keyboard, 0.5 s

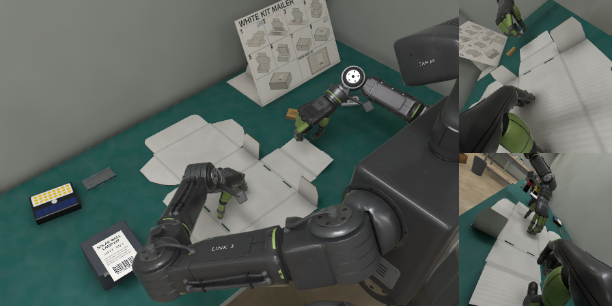R 231 919 953, -22 97 -13, -85 -26 -47, 20, tips 17 23 105, 17 73 108, 6 44 74, -10 40 66, -21 39 59. L 10 974 769, 2 100 2, -56 2 -83, 96, tips 16 10 123, 21 -106 124, 4 -107 125, -13 -107 122, -28 -104 102. Base. Camera 989, 0 71 70, 100 0 0

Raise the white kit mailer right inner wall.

R> d23 f55 w18 k1 j2 z2 L> thumb 1 0 -1
